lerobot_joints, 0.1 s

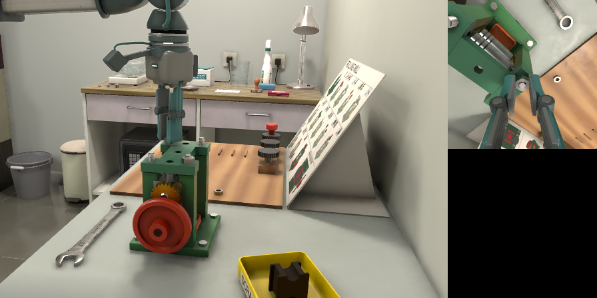R joints -8 94 124 124 0 -94 141, 750 97 164, 0 0 -100, -73 68 0, 16. Torso joints 653. Base. Camera 931 -569 336, -13 95 -28, 99 14 3
{"j1.pos": -7.9, "j2.pos": 94.0, "j3.pos": 124.2, "j4.pos": 124.2, "j5.pos": 0.0, "j6.pos": -93.9, "j7.pos": 140.6, "grip.pos": 17, "t1.pos": 652.6, "forward.pos": 0.0, "left.pos": 0.0, "turn_left.pos": 0.0}

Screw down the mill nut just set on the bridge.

{"j1.pos": -7.9, "j2.pos": 94.0, "j3.pos": 124.2, "j4.pos": 124.2, "j5.pos": 0.0, "j6.pos": -93.9, "j7.pos": 166.1, "grip.pos": 33, "t1.pos": 652.6, "forward.pos": 0.0, "left.pos": 0.0, "turn_left.pos": 0.0}
